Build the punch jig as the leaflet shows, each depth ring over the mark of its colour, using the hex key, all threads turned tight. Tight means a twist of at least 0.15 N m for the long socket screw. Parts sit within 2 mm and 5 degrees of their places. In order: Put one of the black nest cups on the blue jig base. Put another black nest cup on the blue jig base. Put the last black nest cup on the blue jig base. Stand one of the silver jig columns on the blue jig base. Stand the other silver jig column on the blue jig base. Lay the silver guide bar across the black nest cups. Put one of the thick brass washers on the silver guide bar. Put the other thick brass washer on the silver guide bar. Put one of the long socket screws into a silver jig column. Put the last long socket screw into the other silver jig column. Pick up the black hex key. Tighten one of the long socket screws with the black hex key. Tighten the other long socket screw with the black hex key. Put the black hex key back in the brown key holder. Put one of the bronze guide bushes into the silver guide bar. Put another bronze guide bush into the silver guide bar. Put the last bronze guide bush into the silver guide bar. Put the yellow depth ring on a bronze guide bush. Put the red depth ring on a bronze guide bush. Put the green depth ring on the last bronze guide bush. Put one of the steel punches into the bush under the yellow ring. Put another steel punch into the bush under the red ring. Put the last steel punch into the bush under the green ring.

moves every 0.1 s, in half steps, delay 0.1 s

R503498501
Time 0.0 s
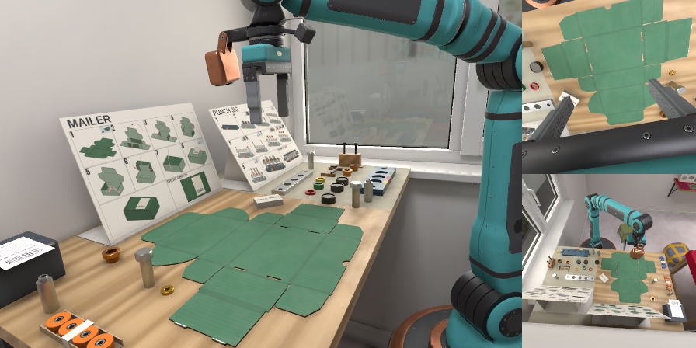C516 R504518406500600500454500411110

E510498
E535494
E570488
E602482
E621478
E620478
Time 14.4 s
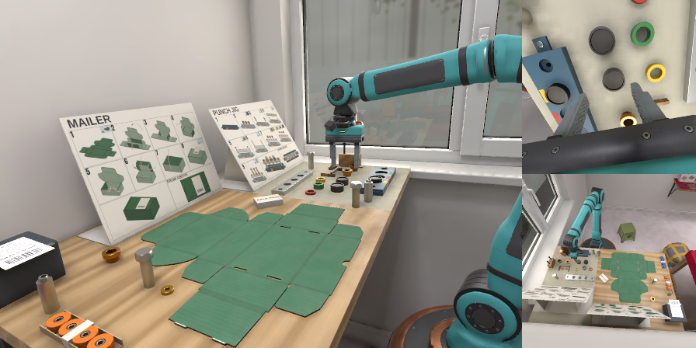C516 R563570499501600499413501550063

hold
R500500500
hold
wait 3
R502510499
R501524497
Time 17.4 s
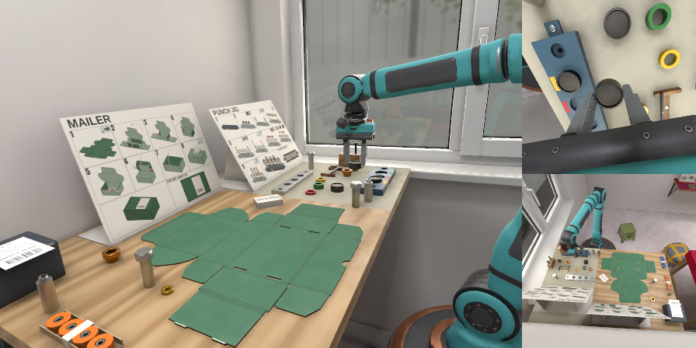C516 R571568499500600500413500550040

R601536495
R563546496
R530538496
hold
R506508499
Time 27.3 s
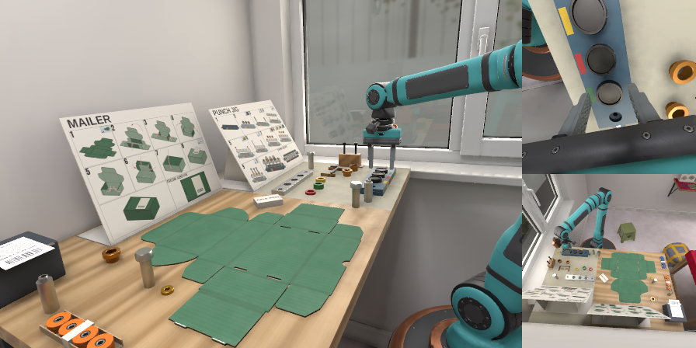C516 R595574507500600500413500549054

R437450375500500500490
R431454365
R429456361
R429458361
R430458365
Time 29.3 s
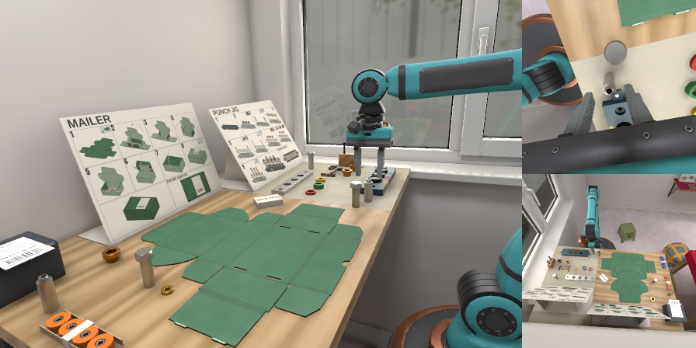C516 R569567458500600499413500550044

R502544499
R502538499
R502526499
hold
hold
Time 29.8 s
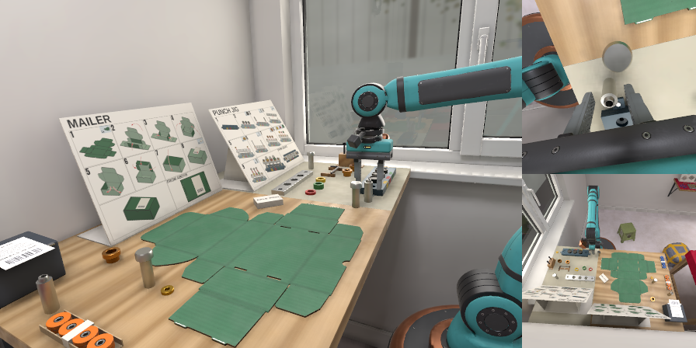C516 R569575458500600499413501550044

hold
R500500500500500500460
R500500500500500500460
R500498500500500500462
R502498499
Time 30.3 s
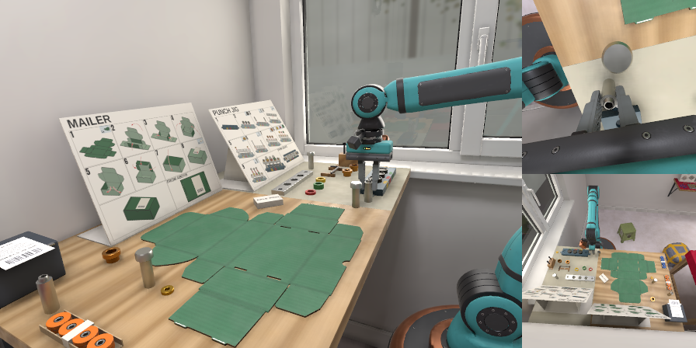C516 R569575458500600500413501550021

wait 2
R502480499
R502464503
R512448525
R524446551
R539454579
R545468594
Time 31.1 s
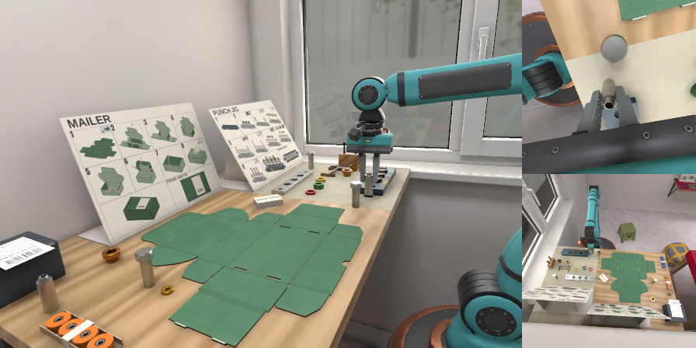C516 R570571460500600499413500550021

R539492584
R528510560
R517516534
R509512516
hold
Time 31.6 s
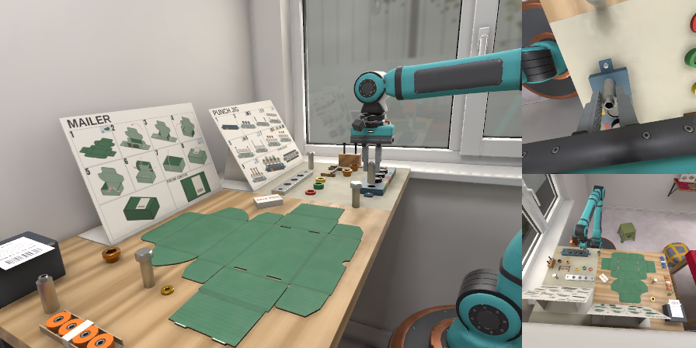C516 R576568475500600499413500550021

hold
hold
R502504499
R502508499
R502514499
R502516499
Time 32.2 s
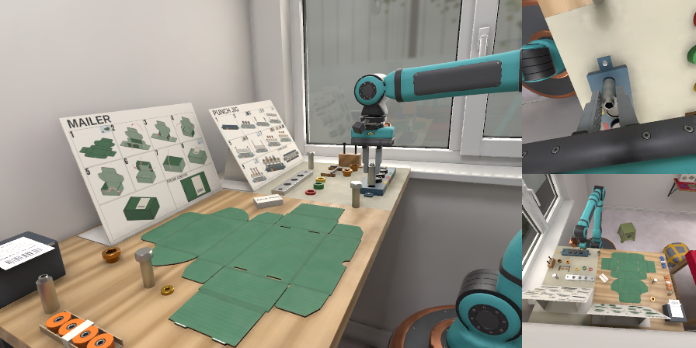C516 R577569476500600500413500550021

R502516499
R502516499
hold
hold
R500502500
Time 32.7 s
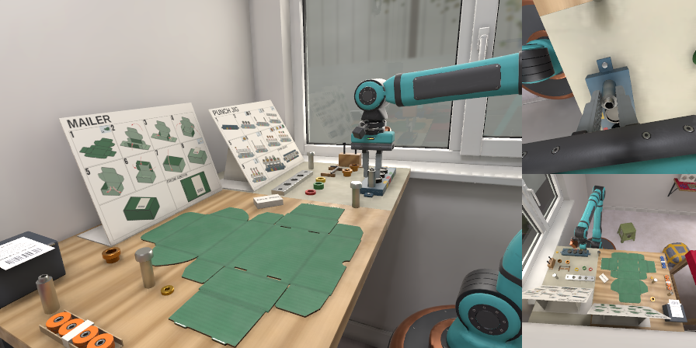C516 R577572475500600500413500550021

hold
hold
R500502500500500500515
hold
hold
hold
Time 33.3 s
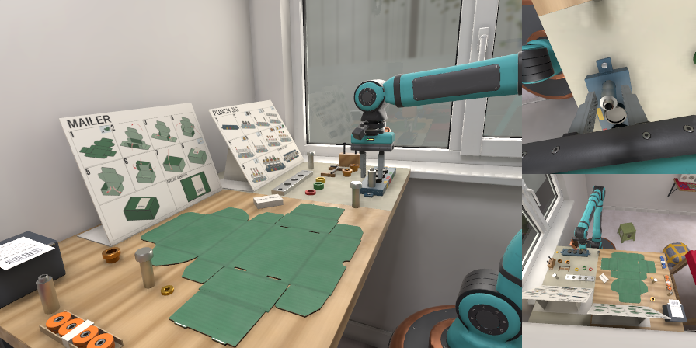C516 R577573476500600500413501550036

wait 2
R502478499
R501454497
R491420492
R475398480
R440408456498502501500
R407434434497504502500
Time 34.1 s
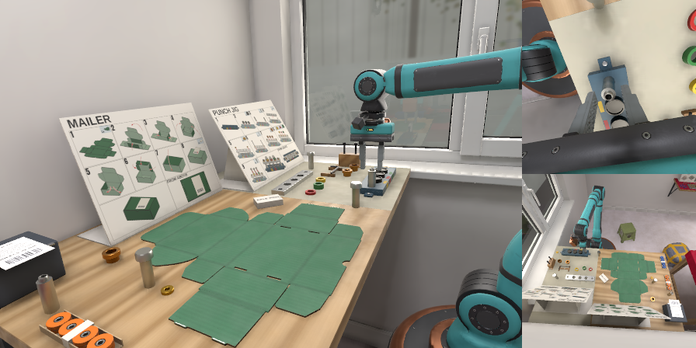C516 R576564475500600500413500550036

R378464413495504503500
R362484403495504503508
R355494397493504504500
R353500395493504504500
R351500394493504504500
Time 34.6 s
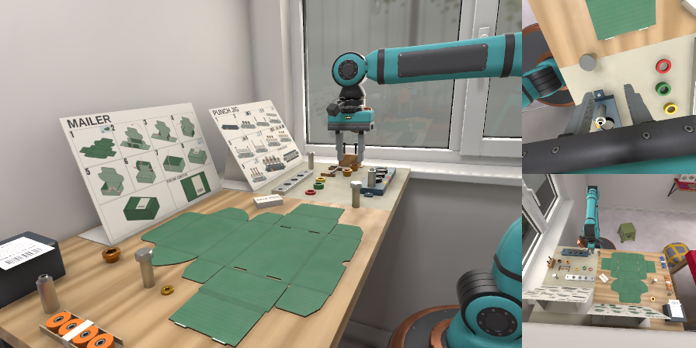C516 R555555460499600498414500552044

R352500394493504504500
R354500393493504504500
R353500394493504504500
R351500393494504506500
R353502393493504504500
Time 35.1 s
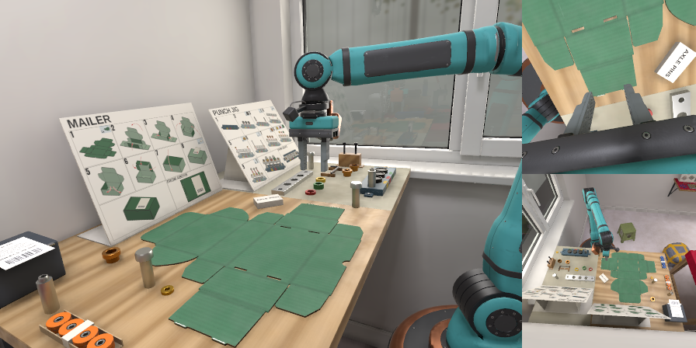C516 R527555441497600495416500554044

R352502393493504504500
R353502393493504504500
R353500394493504504500
R352500395494506506500
R354500396
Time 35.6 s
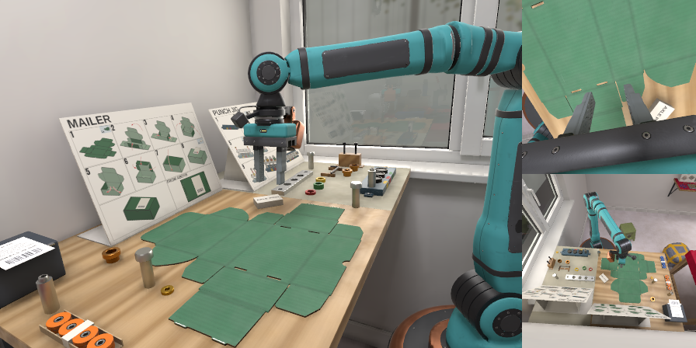C516 R502555424495600492417500556044

R354500397495506503500
R354500397495504503500
R353500396493504505500
R354500396494504505500
R353500397494504505500
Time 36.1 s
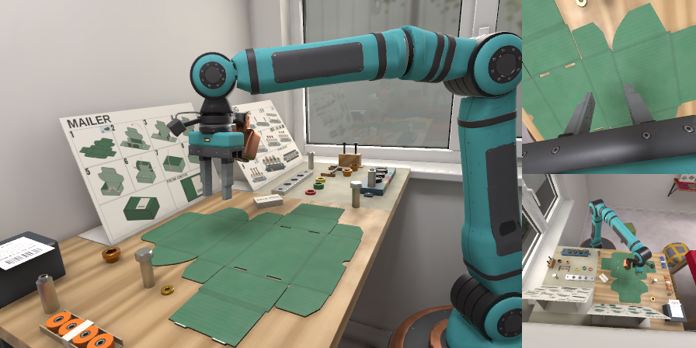C516 R472555402493599490419500559044

R353500397494504505500
R354500397494504505500
R353500398494504505500
R356500399496506505500
R354500398496506505500
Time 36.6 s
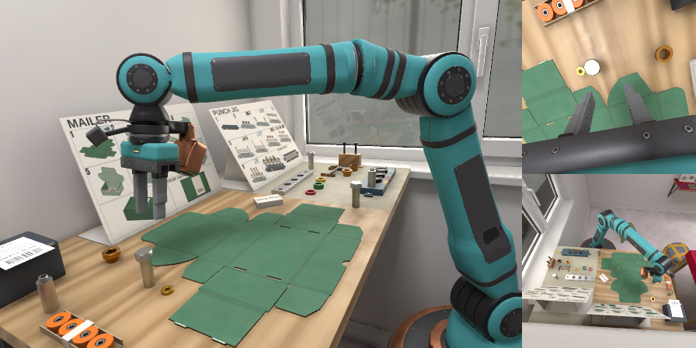C516 R444555383491599487420500561044

R356500399496504505500
R359502402494504505500
R372508410
R403522434495504504500
R439534457
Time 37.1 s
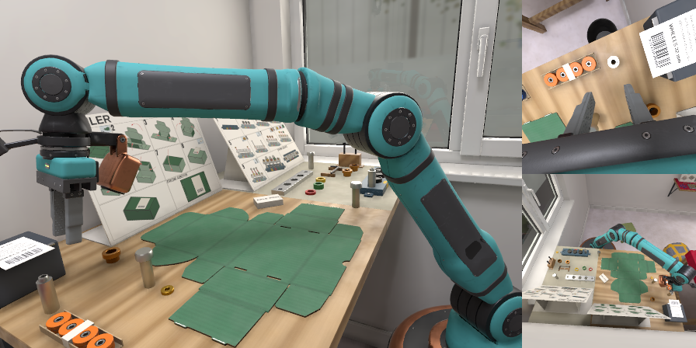C516 R417556364488598485422500563044

R471530480
hold
hold
hold
hold
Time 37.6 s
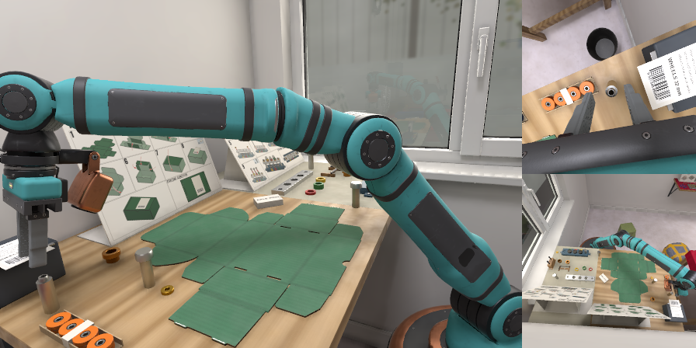C516 R409561359487598484423500564044

hold
hold
hold
hold
R504496502
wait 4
R503510503
R503524503
R504538505
